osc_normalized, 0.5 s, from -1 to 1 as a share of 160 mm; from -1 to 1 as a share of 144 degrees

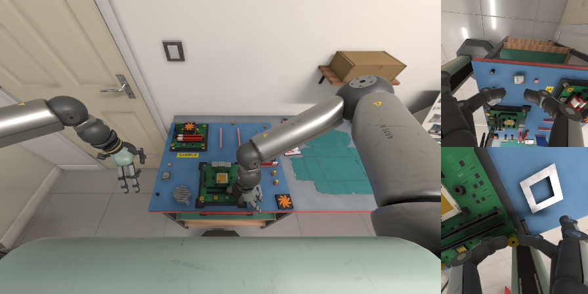R 318 -89 46, -1 -2 -100, -35 -94 2, 14, tips 0 -19 128, 23 82 144, 0 13 130, -23 87 142. L 419 333 136, -1 -18 -98, 100 1 -1, 27, tips 0 24 129, 23 -102 129, 0 -21 130, -23 -102 129. Base. Head 0 54. Camera 128 1 691, 58 0 -81, 0 -100 0

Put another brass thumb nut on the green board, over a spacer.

[0.004, 0.001, -0.054, 0.001, 0.000, 0.000, 1.00, 0.000, 0.000, 0.000, 0.000, 0.000, 0.000, 0.000, 0.000, 0.000, 0.000, 0.000, 0.000, 0.000, 0.000, 0.000, 0.000, 0.000, 0.000, 0.57, 0.000, 0.000, 0.000, 0.000, 0.000, 0.000, 0.000, 0.000, 0.000, 0.000, 0.000, 0.000, 0.000, 0.000, 0.000, 0.000, 0.000]
